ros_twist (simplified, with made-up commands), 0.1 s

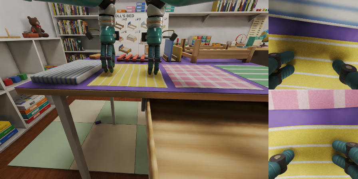R 645 -47 801, 0 -1 -100, -100 1 0, 56, tips 0 -37 145, 12 36 147, -12 36 147. L 647 128 806, 0 1 -100, 100 1 0, 56, tips 0 37 146, 12 -36 147, -12 -36 147. Base. Head 3 26. Camera 185 5 922, 90 5 -43, 5 -100 0

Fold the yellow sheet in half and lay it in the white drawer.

right_twist: {linear: {x: -0.004, y: 0.008, z: -0.024}, angular: {x: 0.00, y: 0.00, z: 0.00}}
right_gripper: {position: 0.056}
right_thumb: {thumb_x: 0.000, thumb_y: 0.000, thumb_z: 0.000}
right_index: {index_x: 0.000, index_y: 0.000, index_z: 0.000}
right_middle: {middle_x: 0.000, middle_y: 0.000, middle_z: 0.000}
left_twist: {linear: {x: -0.004, y: 0.005, z: -0.026}, angular: {x: 0.00, y: 0.00, z: 0.00}}
left_gripper: {position: 0.056}
left_thumb: {thumb_x: 0.000, thumb_y: 0.000, thumb_z: 0.000}
left_index: {index_x: 0.000, index_y: 0.000, index_z: 0.000}
left_middle: {middle_x: 0.000, middle_y: 0.000, middle_z: 0.000}
cmd_vel: {linear: {x: 0.000, y: 0.000}, angular: {z: 0.00}}
head: {pan: 0.00, tilt: 0.00}
